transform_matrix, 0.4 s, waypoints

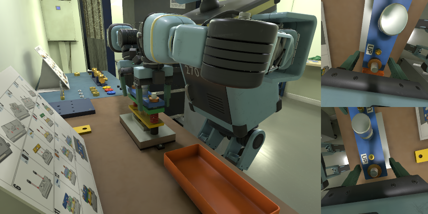R 347 -79 1014, 1 34 -94, 100 -1 0, 82. L 349 84 1014, 0 1 -100, -100 0 0, 82. Base. Camera 598 614 1226, -43 -83 -35, -89 45 1
right matrix: 0.006 1.000 0.006 0.347 0.939 -0.008 0.343 -0.079 0.343 0.003 -0.940 1.014; gripper: 0.082
left matrix: -0.001 -1.000 -0.001 0.349 -1.000 0.001 0.006 0.084 -0.006 0.001 -1.000 1.014; gripper: 0.082
base: 0.000 0.000 0.000

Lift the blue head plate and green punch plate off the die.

right matrix: 0.006 1.000 0.006 0.347 0.939 -0.008 0.343 -0.079 0.343 0.004 -0.939 1.010
left matrix: -0.010 -1.000 0.000 0.349 -1.000 0.010 0.006 0.084 -0.006 0.000 -1.000 1.009
